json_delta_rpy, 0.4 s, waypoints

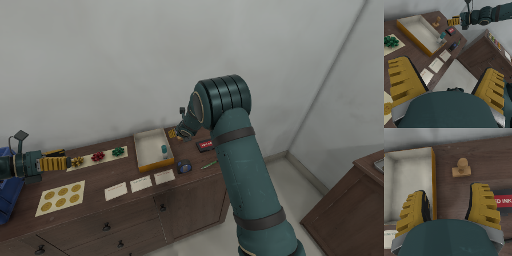R 714 -193 143, 68 4 -73, 7 -100 0, 63. L 578 227 273, 28 -89 -37, -81 -43 41, 87. Camera 90 -29 715, 72 -26 -65, -34 -94 0

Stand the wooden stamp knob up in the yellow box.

{"right": {"position": {"x": 48.1, "y": -40.1, "z": -33.6}, "rotation": {"roll": 0.2, "pitch": -0.6, "yaw": -2.8}, "grip": 0.71}, "left": {"position": {"x": 0.1, "y": 0.3, "z": -0.1}}}
